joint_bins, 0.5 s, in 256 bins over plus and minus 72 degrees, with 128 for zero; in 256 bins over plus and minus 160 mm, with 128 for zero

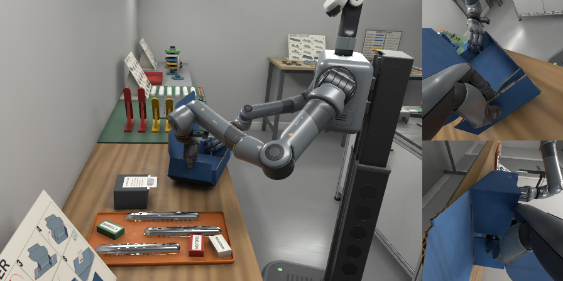R joints 4 49 -31 108 104 -23 -125, 543 -131 41, 81 27 -52, -19 96 20, 0, tips 17 41 122, 25 60 122, 6 56 125, -14 59 121. L joints 25 45 -23 102 80 -85 -55, 525 203 108, 0 8 -100, 0 100 8, 0, tips 16 -34 122, 24 -48 124, 6 -49 123, -13 -49 121. Torso joints 703. Base. Camera 173 1364 693, 22 -90 -37, -97 -26 5

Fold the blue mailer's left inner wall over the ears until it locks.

128 128 128 128 128 128 128 0 128 128 128 128 128 128 128 128 128 128 128 128 143 118 110 131 111 123 151 0 128 128 128 128 128 128 128 128 128 128 128 128 128 128 128 128
